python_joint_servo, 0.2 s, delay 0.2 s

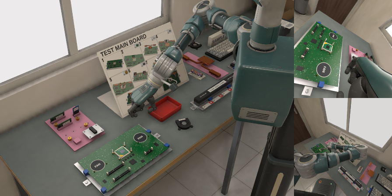R joints 74 60 -104 126 40 -43 46, 431 -91 883, 0 1 -100, 77 64 1, 29, tips 16 17 107, 16 78 108, 6 44 75, -10 41 66, -21 39 59. Torso joints 732. Base. Camera 164 909 1802, 19 -76 -63, -97 -24 0
arm.servo_j([1.299, 1.042, -1.809, 2.203, 0.698, -0.757, 0.801])
arm.gripper.move(0.029)
arm.move_thumb(0.016, 0.017, 0.107)
arm.move_index(0.016, 0.078, 0.108)
arm.move_middle(0.006, 0.044, 0.075)
arm.move_ring(-0.010, 0.041, 0.066)
arm.move_little(-0.021, 0.039, 0.059)
torso.move(0.732)
base.move(0.000, 0.000, 0.000)

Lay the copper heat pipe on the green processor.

arm.servo_j([1.300, 1.031, -1.808, 2.197, 0.700, -0.763, 0.804])
arm.move_thumb(0.015, 0.016, 0.107)
arm.move_ring(-0.010, 0.041, 0.065)
base.move(-0.037, -0.041, -0.187)
